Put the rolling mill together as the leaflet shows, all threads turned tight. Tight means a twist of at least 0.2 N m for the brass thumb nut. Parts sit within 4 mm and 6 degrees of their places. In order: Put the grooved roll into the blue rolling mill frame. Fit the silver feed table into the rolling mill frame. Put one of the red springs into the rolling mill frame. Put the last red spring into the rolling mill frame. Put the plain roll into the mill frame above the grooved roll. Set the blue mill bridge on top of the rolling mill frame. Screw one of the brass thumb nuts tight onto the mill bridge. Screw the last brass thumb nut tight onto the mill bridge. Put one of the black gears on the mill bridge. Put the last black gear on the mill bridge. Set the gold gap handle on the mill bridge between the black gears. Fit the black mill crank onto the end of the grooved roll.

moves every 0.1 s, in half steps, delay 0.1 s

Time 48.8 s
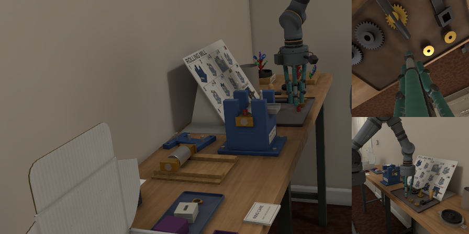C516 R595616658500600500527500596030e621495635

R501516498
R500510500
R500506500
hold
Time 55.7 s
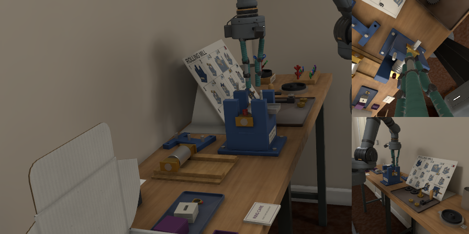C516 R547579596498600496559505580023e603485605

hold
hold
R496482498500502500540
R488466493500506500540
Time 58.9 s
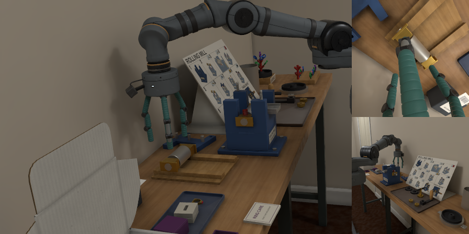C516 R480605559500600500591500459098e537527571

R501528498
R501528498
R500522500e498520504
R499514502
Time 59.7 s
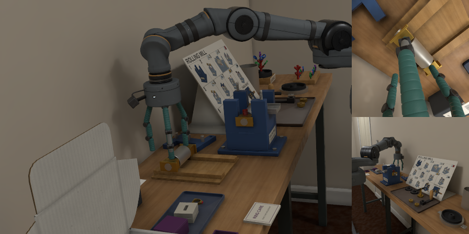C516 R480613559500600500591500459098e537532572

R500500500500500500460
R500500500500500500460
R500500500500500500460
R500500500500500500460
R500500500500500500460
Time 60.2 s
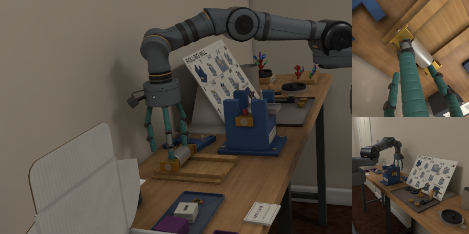C516 R480612559500600500591500459090e537532572

R500500500500500500460
R500500500500500500460
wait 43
R500492500
R500474500
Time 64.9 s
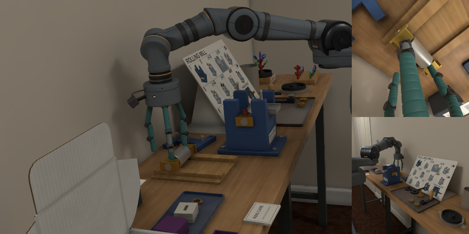C516 R480612559500600500591500459089e537532572

R500446500
R501414498
R503398499
R504392500
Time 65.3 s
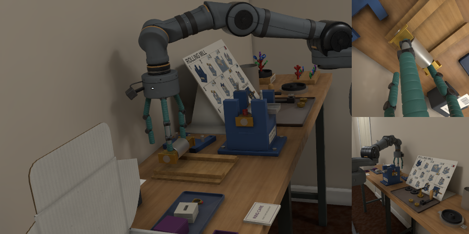C516 R480604559500600501591500459089e538527571

R512392504
R525394509
R545404517
R565416527
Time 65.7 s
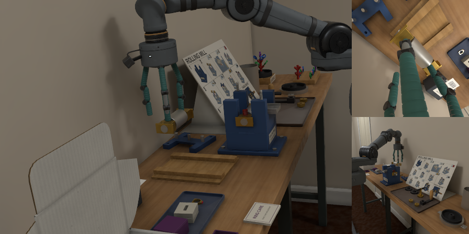C516 R482583560500600501591500459089e540517570

R580436538
R591454542
R596464542
R598468541498498495500
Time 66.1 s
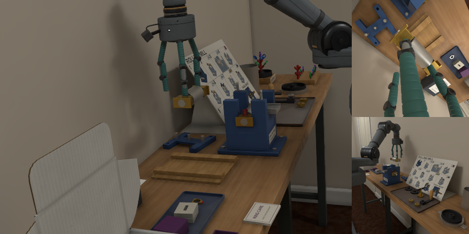C516 R497570567498600501591502459089e556501578

R596468542
R594470541e580464545
R596474542
R596482542
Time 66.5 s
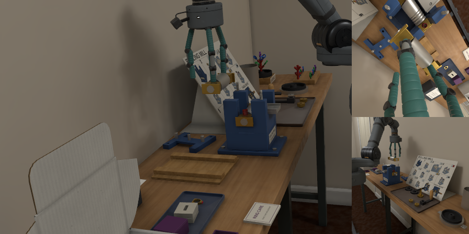C516 R517565576499600501592502460089e576490589

R582504537
R561536526499498497500
R537550515
R517538507
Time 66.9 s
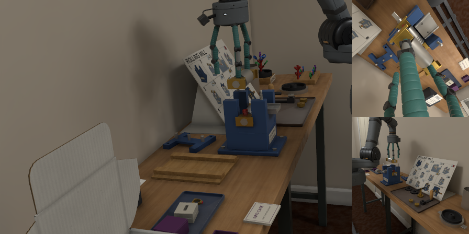C516 R534568584498600501592502460089e592484596

R506518501
R503504499
hold
R503490499499500497500
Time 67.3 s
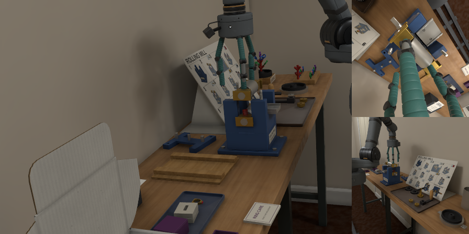C516 R536576585499600501592501460089e592485597

hold
hold
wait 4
R503494499
R504498500498500499500
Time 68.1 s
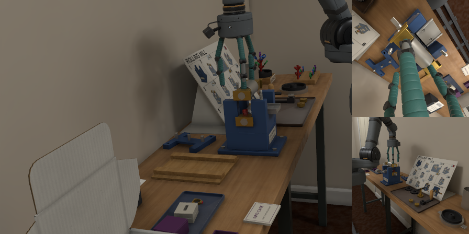C516 R536575585499600501592501460089e592485597

R504500500
R503500499498500499500
R504500497
R503502499
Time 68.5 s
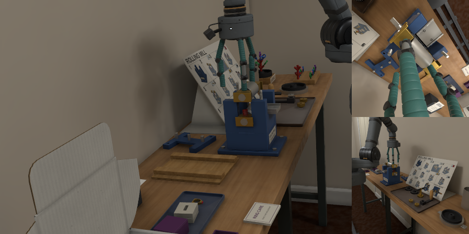C516 R537577585499600500592501460089e592485597

R502504501
R502502501
R503500499
R503500499
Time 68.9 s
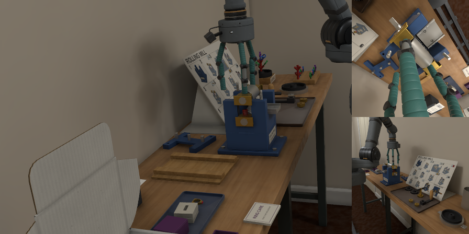C516 R537579585499600500592501460089e592485597

R503502499
R502502501
R503502499
R503502499
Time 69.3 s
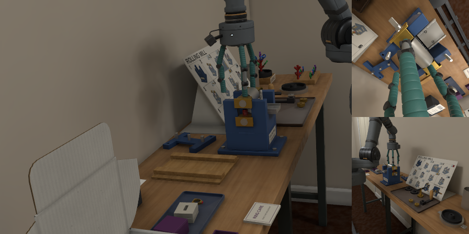C516 R537581585498600500592501460089e591486597

R503502499
R503502499
R501500498
hold
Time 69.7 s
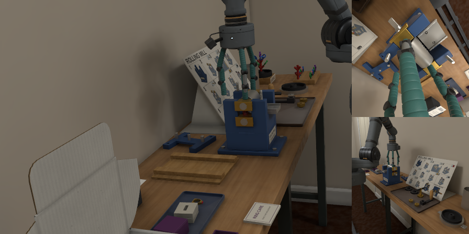C516 R537583585499600501592501460089e590486596

hold
hold
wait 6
R501500498497500501510
R501500498497500501507
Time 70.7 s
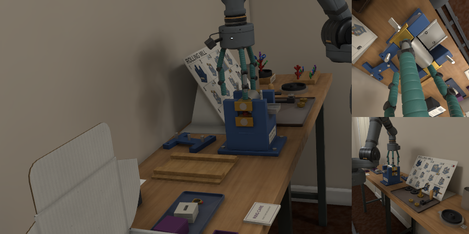C516 R537583585499600500592501460090e590486596

hold
hold
R499498502
R499486502
R500470500
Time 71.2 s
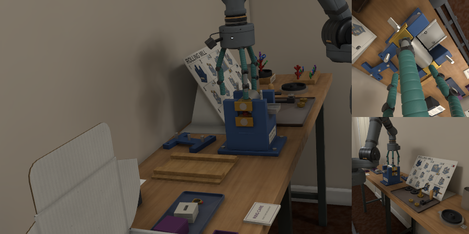C516 R537583585499600499592501460096e590486597

R500458500
R502452501
R500466500
hold
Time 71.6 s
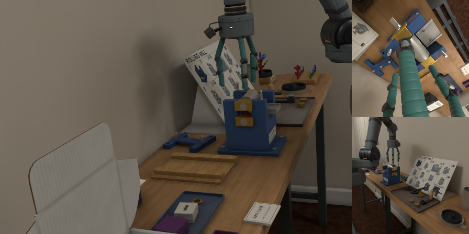C516 R537575585499600499592501460096e593484597

hold
hold
R491498504501500498460
R476500510501498498460
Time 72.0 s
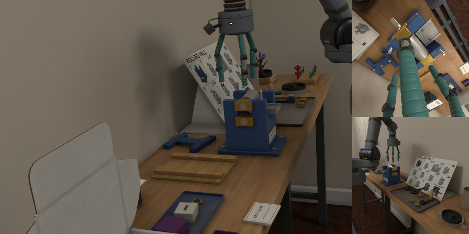C516 R537573585499600499592501460096e593484597

R457522518500496500460
R441548525500494500460
R432562530500494500460
R426568533500494500460
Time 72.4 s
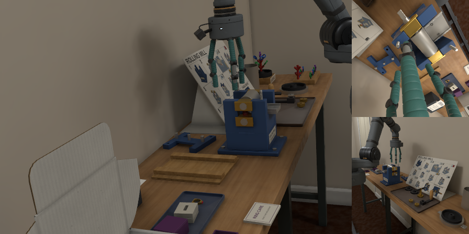C516 R529578588500600500593500463074e584488597

R423568534502494501460
R503502499500500500506
hold
hold
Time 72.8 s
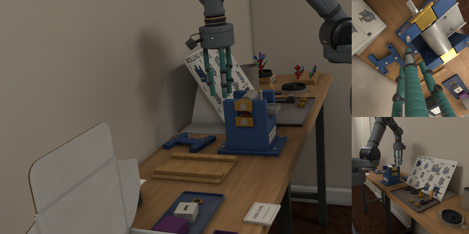C516 R524582590501600500593499464045e578491597

hold
hold
R486494506499500502461
R468490513
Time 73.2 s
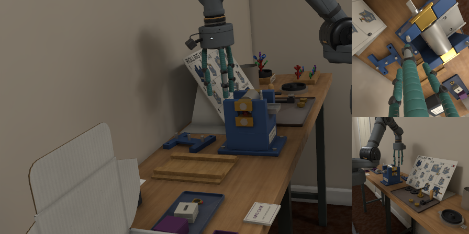C516 R524582590501600500593499464063e578491597

R449500523
R435516529
R435544529500496500500
R440568527502494501500
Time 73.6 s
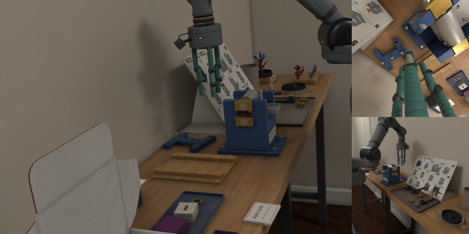C516 R514583595501600499593499464040e570495598

R444580525501492503500
R448582522501492503500
R452578522501492503500
R458568519500494504500
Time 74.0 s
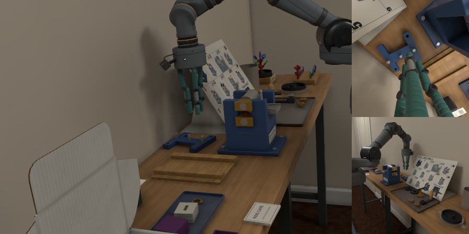C516 R501599601502600499595498469024e556507600

R473552513500496504500
R486538504
R496520500
hold
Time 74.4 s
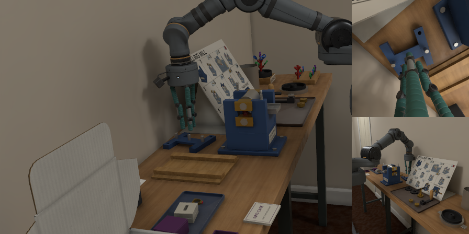C516 R495611603501600499596499472024e549516601

hold
hold
R498510499503498499500
R497522501
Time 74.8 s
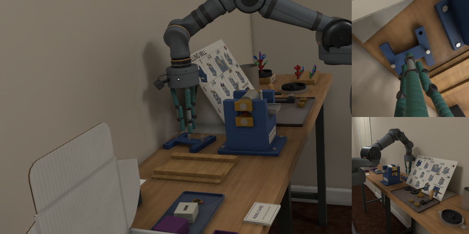C516 R495612603500600499596500472024e550516601

R498530499
R499530502
R500522500
R500516500
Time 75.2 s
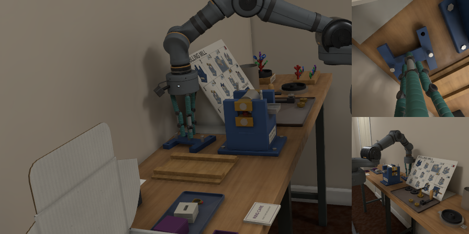C516 R495617603501600500596500473024e548519601

hold
hold
hold
R500500500500500500476
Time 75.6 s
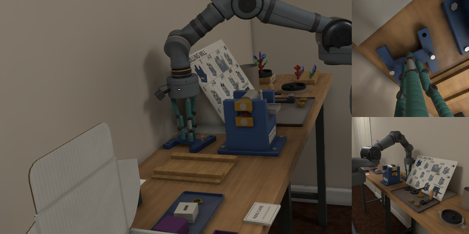C516 R495619603500600500596500473024e547520601

hold
hold
hold
hold
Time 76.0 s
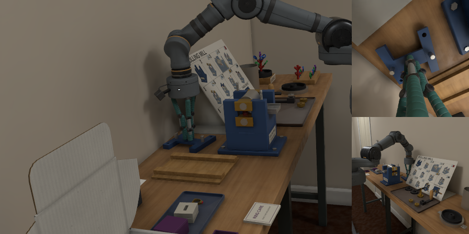C516 R494620603500600500596500473010e547520601

hold
hold
hold
R502490501
R502470501
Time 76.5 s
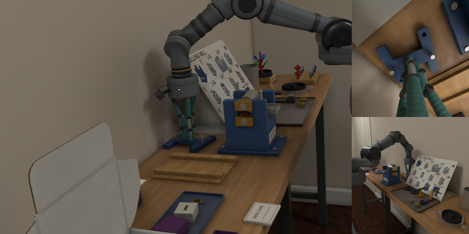C516 R494620603500600500596500473009e547520601

R498440499
R498412499
R500390500
R500384500
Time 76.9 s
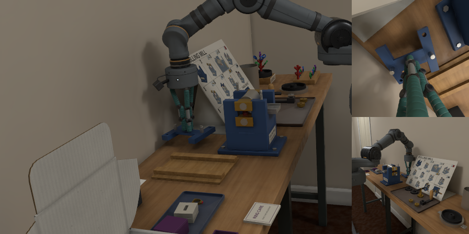C516 R495609603501600500596499473009e549515600

R502386496500496500500
R507386495500492500500e517470493
R515396492500484500500
R528412490499472502500
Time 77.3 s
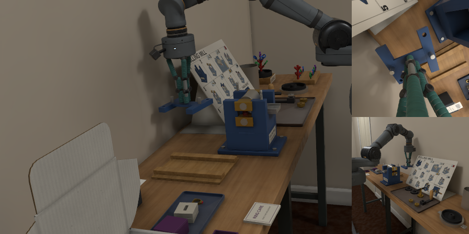C516 R495585603501600500597499476009e553507598

R535434485500464500500
R536452483500462500500
R536468483500464500500
R537476486500464500500
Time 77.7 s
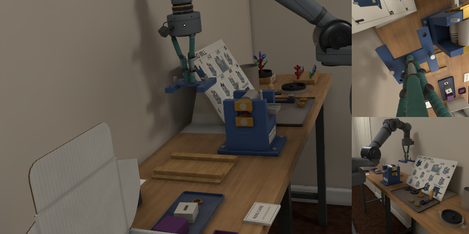C516 R502571600500600500600500501009e560499597

R535480485500464500500
R536484483498462499500
R536488483499462497500
R538490484501464498500
